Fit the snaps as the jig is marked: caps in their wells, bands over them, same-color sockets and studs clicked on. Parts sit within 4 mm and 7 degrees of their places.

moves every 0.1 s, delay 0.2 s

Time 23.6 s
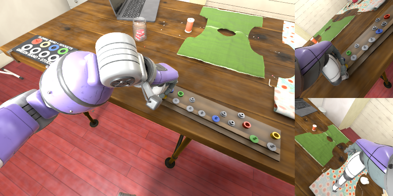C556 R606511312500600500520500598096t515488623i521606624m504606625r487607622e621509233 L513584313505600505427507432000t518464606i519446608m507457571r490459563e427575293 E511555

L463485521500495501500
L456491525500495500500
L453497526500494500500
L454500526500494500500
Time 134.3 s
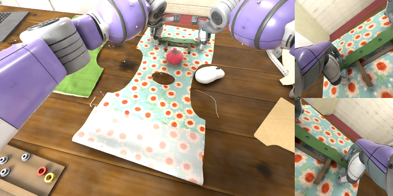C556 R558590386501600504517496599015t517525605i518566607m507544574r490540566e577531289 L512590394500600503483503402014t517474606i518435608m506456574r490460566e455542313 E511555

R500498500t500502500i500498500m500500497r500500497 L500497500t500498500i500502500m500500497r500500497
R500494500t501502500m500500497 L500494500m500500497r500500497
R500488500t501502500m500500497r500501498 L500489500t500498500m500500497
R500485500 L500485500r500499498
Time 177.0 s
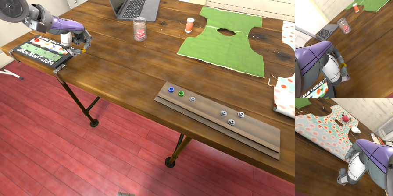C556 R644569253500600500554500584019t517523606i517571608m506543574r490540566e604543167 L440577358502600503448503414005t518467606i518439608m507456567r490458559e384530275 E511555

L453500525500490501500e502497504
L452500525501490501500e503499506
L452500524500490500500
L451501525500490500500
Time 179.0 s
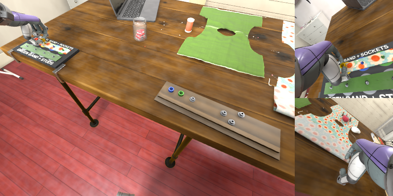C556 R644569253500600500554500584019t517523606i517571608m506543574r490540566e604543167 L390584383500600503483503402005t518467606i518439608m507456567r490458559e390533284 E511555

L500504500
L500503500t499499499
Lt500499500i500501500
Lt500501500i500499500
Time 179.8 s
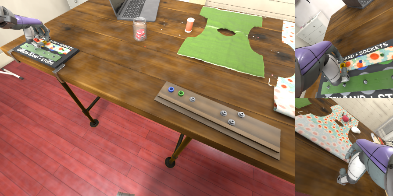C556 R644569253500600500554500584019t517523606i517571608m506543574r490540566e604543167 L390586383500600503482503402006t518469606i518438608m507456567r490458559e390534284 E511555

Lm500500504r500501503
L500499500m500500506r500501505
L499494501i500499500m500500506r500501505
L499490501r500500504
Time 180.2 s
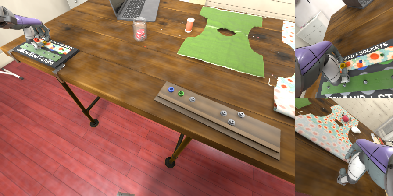C556 R644569253500600500554500584019t517523606i517571608m506543574r490540566e604543167 L390586383500600503482503402010t518471606i518436608m507456567r490459560e390534284 E511555

L499493501m500500502
hold
hold
L500501500t500497500i500503500
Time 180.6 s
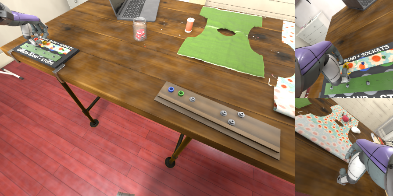C556 R644569253500600500554500584019t517523606i517571608m506543574r490540566e603543167 L390583383500600503482503402010t518471606i518435608m507457573r490459566e390533285 E511555

Lt500495500i501505500
hold
Li501505500
Li500505500
Lt500499500i500505500
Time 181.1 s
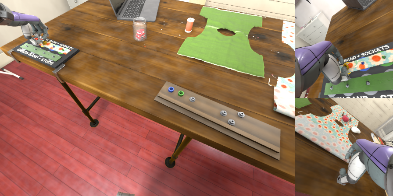C556 R644569253500600500554500584019t517523606i517571608m506543574r490540566e604543167 L390584383500600503482503402003t518466606i519440608m507457574r490459566e390533285 E511555

Lt500498500i500505500
Lt500497500i501505500
Lt500497500
Lt500497500
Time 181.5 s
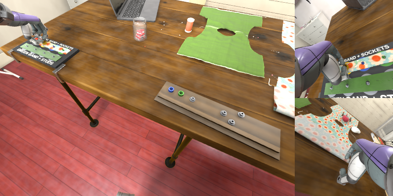C556 R644569253500600500554500584019t517523606i517571608m506543574r490540566e604543167 L390584383500600503482503402000t518464606i519446608m507457574r490459566e390533285 E511555

Lt500496500i500501500
L500503500t500496500
L500506500t500495500
L500508500t500498498i500503498r500500499
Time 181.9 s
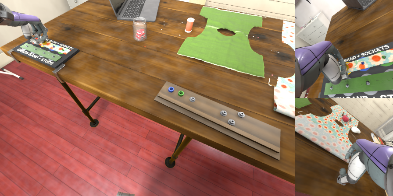C556 R644569253500600500554500584019t517523606i517571608m506543574r490540566e604543167 L390584383500600503482503402000t518461607i519448608m507457574r490459566e390533285 E511555

L499510499t500498498i500504498m500500497r500500497
L499513499i501504498e500500499
L498515498m500500497r500500497
L498515498m500500497r500500497
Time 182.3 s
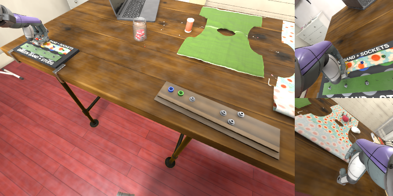C555 R644569253500600500554500584019t517523606i517571608m506543574r490540566e603543167 L390585384500600504483504402000t517460605i519449607m507457573r490459565e390534285 E511555

Lm500500497
L499515498m500500497r500499498
Lr499499498
L499513498m500499498
L500507499t500500501i499501501m500500501r500500501
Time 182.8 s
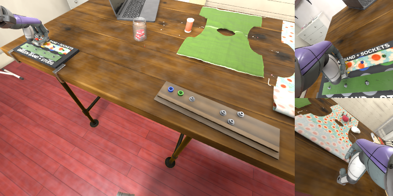C555 R644569253500600500554500584019t517523606i517571608m506543574r490540566e603543167 L389585384501600505483505402000t518460604i520449606m507456568r490459561e390533285 E511555

L501499500t500502502i499496502m500500505r500501504
L501492500t500509502i498488502m499499505r500501506
L503486499t500511501i498486501m499499504r500501505
L514482493501498500500t500509501m500500502
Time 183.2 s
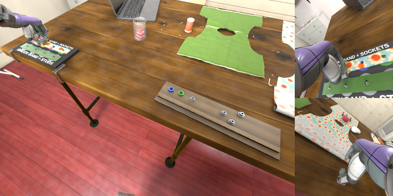C556 R644569253500600500554500584019t517523606i517571608m506543574r490540566e603543167 L390585383500600503483503402000t517460605i519448606m507457569r490459561e390533285 E511555

L527482487501497500500t500505500
L538487481500495500500m500500501
L545493478499494499500m500500501
L547497478500494499500
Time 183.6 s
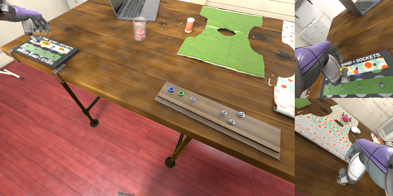C556 R644569253500600500554500584019t517523606i517571608m506543574r490540566e604543167 L396578381500600504485504401011t517471606i517434607m506456573r490460566e387530281 E511555

L549499477500494499500
L548501477499494499500e499496499
L547501477499494500500
L547500477500494500500
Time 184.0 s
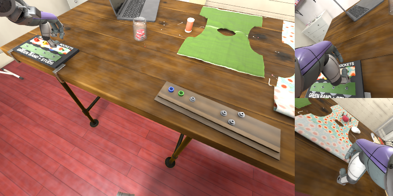C556 R644569253500600500554500584019t517523606i517571608m506543574r490540566e604543167 L416576371500600504494504400012t517472606i517434607m506456574r490460566e384529276 E511555

L547500477500494499500
L549500477499494499500
L548501477499493500500
L547501477499493500500
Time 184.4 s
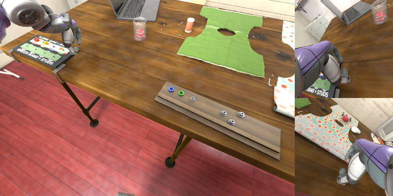C556 R644569253500600500554500584019t517523606i517571608m506543574r490540566e604543167 L439576360499600505504505400012t517472606i517434607m506456574r490460566e386529278 E511555

L547500477500494499500e522500526
L549500477500494499500e527500529
L547500477499494500500e533502531
L546501477499494500500e537501531
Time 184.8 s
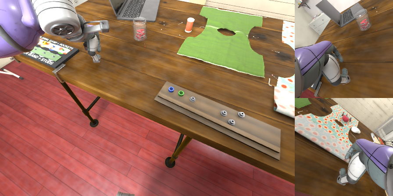C556 R644569253500600500554500584019t517523606i517571608m506543574r490540566e604543167 L460576349499600505514505401012t517472606i517434607m506456574r490460566e393530289 E511555

L548500477500494500500
L547500477500494500500
L547500477499494500500e549498526
L548501477499494500500e554484524
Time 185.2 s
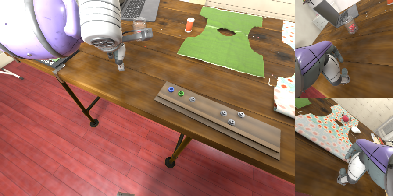C556 R644569253500600500554500584019t517523606i517571608m506543574r490540566e604543167 L480576339499600505523505403012t517472606i517434607m506456574r490460566e409531302 E511555

L548501477500494500500e556475520
L546502477500494500500e559472513
L546503477500494500500e560474508
L541510480499494500500e556479502
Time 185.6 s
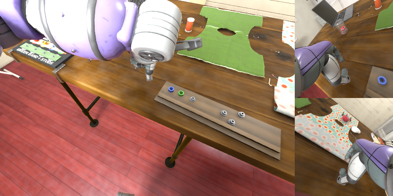C556 R644569252500600500554500584019t517523606i517571608m506543574r490540566e604543167 L498577330499600504531504405012t517472606i517434607m506456574r490460566e432526312 E511555

Re500502501 L534516483499495500500e548487500
L521516491e530497498
L508516496e511506500
L502508499500500499500
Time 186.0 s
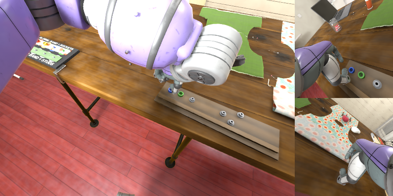C555 R644570253501600500554500584019t517523606i517571608m506543574r490540566e603543167 L516581322498600504539504408012t517472606i517434607m506456574r490460566e456517314 E511555

hold
L500500500
hold
hold
hold
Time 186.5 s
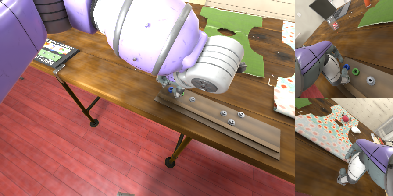C556 R644569253500600500554500584019t517523606i517571608m506543574r490540566e603543167 L519585321498600504540504408012t517472606i517434607m506456574r490460566e460518314 E511555

L501506501
L502511501
L502511501
L501506501
L500503500
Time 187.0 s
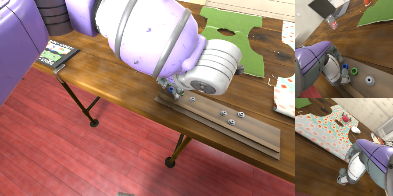C556 R644569253500600500554500584019t517523606i517571608m506543574r490540566e604543167 L519587321498600503540504408012t517472606i517434607m506456574r490460566e460520314 E511555

hold
Lt500498500i500502500
Lt500495500i501505500
hold
Li501505500
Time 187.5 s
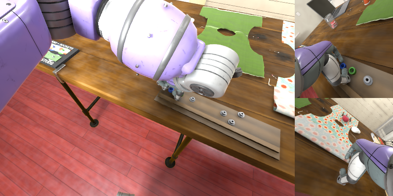C556 R644569253500600500554500584019t517523606i517571608m506543574r490540566e604543167 L519589321498600503540504408011t518471606i517434607m506456574r490460566e461521314 E511555

Lt500501500i499500500
Li500502499r500500499
Lt500500499m500500497r500500497
L500499500t500498499i500503499
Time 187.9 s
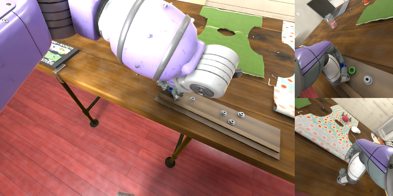C556 R644569253500600500554500584019t517523606i517571608m506543574r490540566e603543167 L519589321498600503540504408006t518468606i518438608m506456574r490460566e461521314 E511555

L500496500m500500497r500500497
L499491500m500500497r500500497
L497486501t500499500m500500497r500499498
Re500500500 L489479506500501500500e485480499
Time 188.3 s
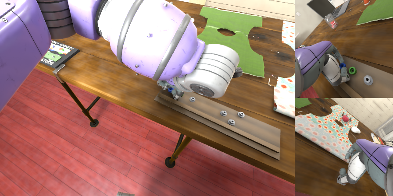C556 R644569253500600500554500584019t517523606i517571608m506543574r490540566e603543167 L519588321498600503540504408006t518468606i518439607m506456571r490460563e460521314 E511555

L478475511500502500500e473469497
L465480516499503500500t500498499i500503499e460473495
L456487521499503500500e449485494
L452494523500504500500e442496492
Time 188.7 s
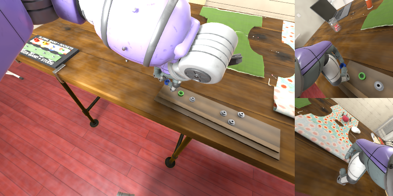C556 R644569253500600500554500584019t517523606i517571608m506543574r490540566e603543167 L514580323499600504538504408005t518468606i518439608m507456568r490459561e454513313 E511555

L453498523500504500500e445498488
L452500523500504500500e445507485
L452500522500504500500e445509481
L452500522500504500500e451509478
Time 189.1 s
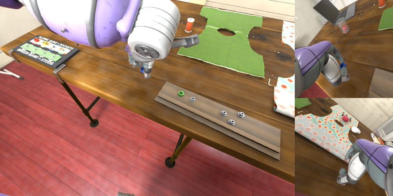C556 R644569253500600500554500584019t517523606i517571608m506543574r490540566e604543167 L497577332499600503534503406005t518468606i518439608m507456568r490459561e431509310 E511555

L451500523500504500500i500504499m500500499r500500499e453507474
L453500523501504500500e459505473
L453500522501504501500i501504499
L453500522500504501500r500499499
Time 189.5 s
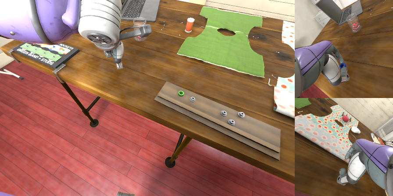C556 R644569253500600500554500584019t517523606i517571608m506543574r490540566e604543167 L473577343499600503527503404005t518468606i518439608m507456568r490459560e408512300 E511555

L452500523500504500500
L451500523500504500500
L452500522501504500500e481506477
L452500523501504500500
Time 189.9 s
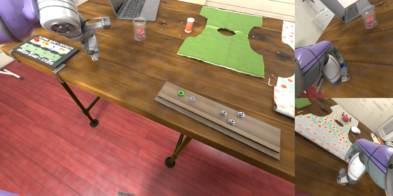C556 R644569253500600500554500584019t517523606i517571608m506543574r490540566e603543167 L453577353499600503521503402005t518468606i518440608m507456567r490458559e394516288 E511555

L453500522500504500500
L451500523500504500500
L453500522500504500500
L452501523501504500500
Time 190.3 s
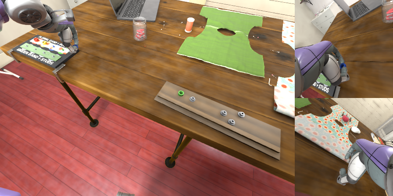C556 R644569252500600500554500584019t517523606i517571608m506543574r490540566e603543167 L431576362500600503515503401005t518468606i518440608m507456567r490458559e386519279 E511555

L454503522501504501500e500500499
L459505519501503501500
L466507516500503501500
L478510511500502500500
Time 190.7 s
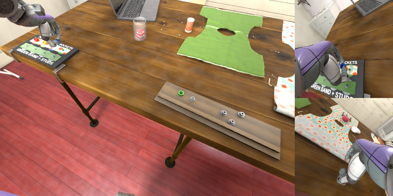C556 R644569253500600500554500584019t517523606i517571608m506543574r490540566e604543167 L411577372500600503509503400005t518468606i518440608m507456567r490458559e385521277 E511555

L490509506
hold
L499501500
hold
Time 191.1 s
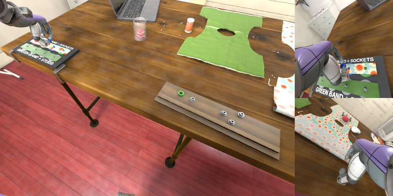C556 R644569253500600500554500584019t517523606i517571608m506543574r490540566e604543167 L401581377500600503506503400005t518468606i518440608m507456567r490458559e386522279 E511555

hold
L503504500
L505507500
L504507500
L502507500
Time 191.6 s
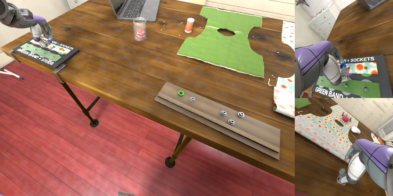C556 R644569253500600500554500584019t517523606i517571608m506543574r490540566e604543167 L401582377500600503506503400005t518468606i518440608m507456567r490458559e386522279 E511555

L501506500
L500505500
L500504500
L500503500i500503498
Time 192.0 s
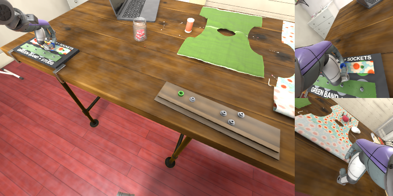C556 R644569253500600500554500584019t517523606i517571608m506543574r490540566e604543167 L402585377500600503506503400005t518468606i518440608m507456567r490458559e386523280 E511555

L500502500t500499500i500501500
Lt500501500i500499500
Lt500502500
Lt500503501i500498500
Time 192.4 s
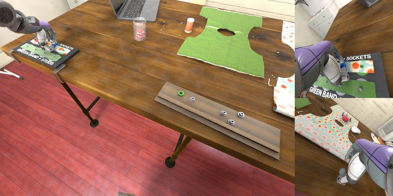C556 R644569253500600500554500584019t517523606i517571608m506543574r490540566e603543167 L402586377500600503506503400005t518468607i518439608m507456567r490458559e387523280 E511555

Lt500502500i500498500
Li500497500m500500501r500500501
Lt500500499m500500504r500501504
L500499500m500500505r500501505
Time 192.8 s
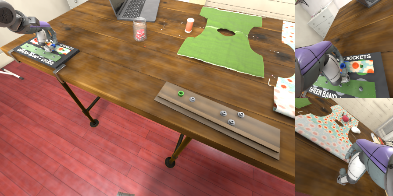C556 R644569253500600500554500584019t517523606i517571608m506543574r490540566e603543167 L402586377500600503506503400009t517471607i518437609m507456567r490458559e387523280 E511555

L499494500i499500499m500500505r500501504
L498490501r500501503
L498493501m500500502
hold
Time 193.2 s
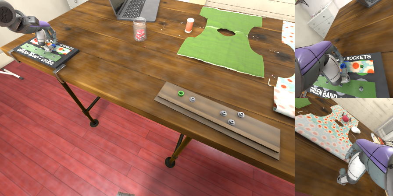C556 R644569253500600500554500584019t517523606i517571608m506543574r490540566e603543167 L402586377500600503506503400010t518471606i518435608m507456571r490459563e386523280 E511555

Lr500500501
Lt500497500i500503500
Lt500495500i501505500
hold
Li501505500
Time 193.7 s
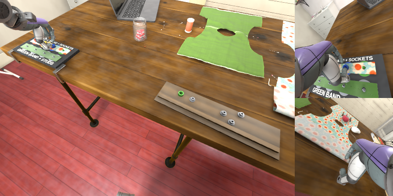C556 R644569253500600500554500584019t517523606i517571608m506543574r490540566e603543167 L401584378500600503506503400009t517470606i518436608m507456574r490460566e386523280 E511555

Li500505500
Lt500499500i500505500
Lt500498500i500505500
Lt500497500i501505500
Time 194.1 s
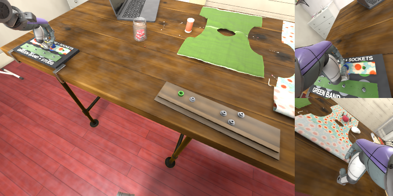C556 R644569253500600500554500584019t517523606i517571608m506543574r490540566e603543167 L401584378500600503506503400001t518466606i519442608m507456574r490460566e386523280 E511555

Lt500497500
Lt500497500
L500501500t500496500
L500503500t500496500
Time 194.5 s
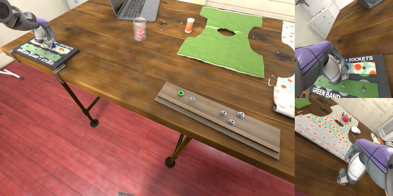C556 R644569253500600500554500584019t517523606i517571608m506543574r490540566e603543167 L401584378500600503506503400000t518463606i519448608m507456574r490460566e386523280 E511555

L500506499t500495500
L500508499t500499499i500503499r500500499
L499510498t500498498i500504498m500500497r500500497
L499514498
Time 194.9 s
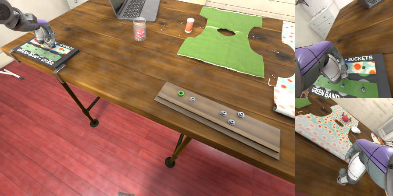C556 R644569253500600500554500584019t517523606i517571608m506543574r490540566e603543167 L401585378500600503506503400000t517460607i519448608m507456574r490460566e386523280 E511555

L498516498t501498499m500500497r500500497
L498515497m500500497r500500497
L498515497m500500497
Lm500500497r500499498
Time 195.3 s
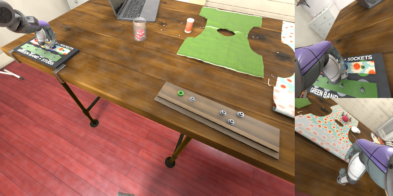C555 R644570253500600500554500584019t517523606i517571608m506543574r490540566e603543167 L401586378500600505506505400000t517460605i519449606m507456571r490460563e386524280 E511555

Lr500499498
L498514497m500500498
L499507499t501499501i500500501m500500501r500500501
L500500500t500502502i499496502m500501504r500501504e501496502
L501493500t500509502i498488502m500502505r500501506e500495500
L503487499500502500500t500511501i498486501m499502504r500501505e498496498
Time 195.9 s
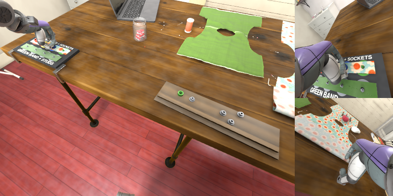C555 R644570253500600500554500584019t517523606i517571608m506543574r490540566e603543167 L401586378500600504506504400000t517460605i519449606m507456567r490459560e386524280 E511555

L513483494500506500500m499500502e498497495
L526482488500510500500t500505500m500499502e496496492
L537486482500514500500i500499500e495497491
L543493479500516500500e496498493
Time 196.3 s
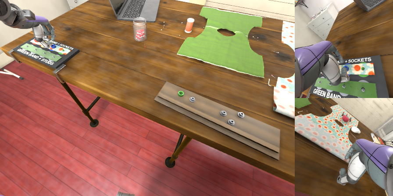C556 R644569253500600500554500584019t517523606i517571608m506543574r490540566e604543167 L404581377500600503502503400008t517470606i518435608m506458572r490460566e386522279 E511555

L547497478500517500500m500499501
L547499478499517500500
L546500478499518500500
L546501478500518499500
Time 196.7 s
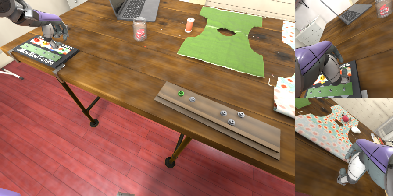C556 R644569253500600500554500584019t517523606i517571608m506543574r490540566e604543167 L422577368500600504479504402012t517472606i517434608m507457574r490460566e384521275 E511555

L547501478500518499500
L546500479500517500500e506495508
L547500478499518500500e508494512
L546500478499517499500e509496513
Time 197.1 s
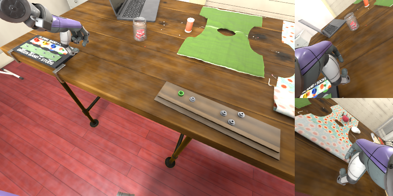C556 R644569253500600500554500584019t517523606i517571608m506543574r490540566e604543167 L439577360501600504458504409012t517472606i518434608m507456574r490460566e385521276 E511555

L547501477500518499500e512494515
L546500478500518500500e513495517
L546499479500517500500e516495519
L547500478500517499500e518494520
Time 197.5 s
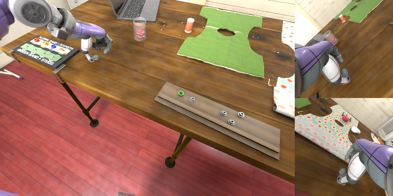C556 R644569253500600500554500584019t517523606i517571608m506543574r490540566e604543167 L463577349502600503432503426012t517472606i518434608m507456574r490460566e389518282 E511555

L547501477499517499500
L546500478500518500500
L545500479500517500500
L547499478500517499500e530494523
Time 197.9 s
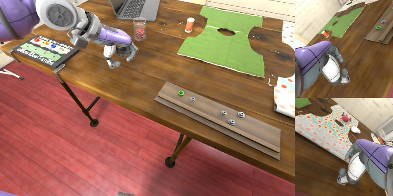C556 R644569253500600500554500584019t517523606i517571608m506543574r490540566e604543167 L483577339503600502416503446012t517472606i518434608m507456574r490460566e396516291 E511555

L547500478499518500500e533494523
L547501478500518500500e534497522
L546503478500517499500e537502521
L545504479500517499500e538504519
